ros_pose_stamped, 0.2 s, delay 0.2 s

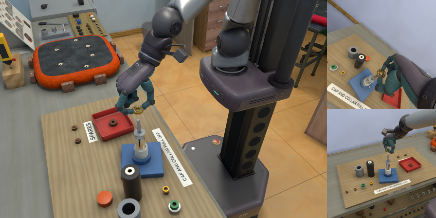R 482 227 1006, -2 10 -99, 98 19 0, 14, tips 18 26 107, 17 66 108, 6 45 63, -10 42 56, -22 42 51. Camera 596 759 1478, -25 -72 -65, -94 34 0
pose: {position: {x: 0.4823, y: 0.2272, z: 1.0062}, orientation: {x: -0.635, y: -0.770, z: -0.032, w: 0.039}}
gripper: {position: 0.0144}
thumb: {thumb_x: 0.0176, thumb_y: 0.0259, thumb_z: 0.1068}
index: {index_x: 0.0173, index_y: 0.0657, index_z: 0.1082}
middle: {middle_x: 0.0063, middle_y: 0.0449, middle_z: 0.0626}
ring: {ring_x: -0.0100, ring_y: 0.0421, ring_z: 0.0563}
little: {little_x: -0.0217, little_y: 0.0416, little_z: 0.0515}

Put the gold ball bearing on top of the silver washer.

pose: {position: {x: 0.4832, y: 0.2263, z: 0.9765}, orientation: {x: -0.635, y: -0.771, z: -0.032, w: 0.039}}
gripper: {position: 0.0000}
thumb: {thumb_x: 0.0166, thumb_y: 0.0329, thumb_z: 0.1038}
index: {index_x: 0.0191, index_y: 0.0565, index_z: 0.1045}
middle: {middle_x: 0.0063, middle_y: 0.0449, middle_z: 0.0625}
ring: {ring_x: -0.0100, ring_y: 0.0431, ring_z: 0.0553}
little: {little_x: -0.0217, little_y: 0.0416, little_z: 0.0505}
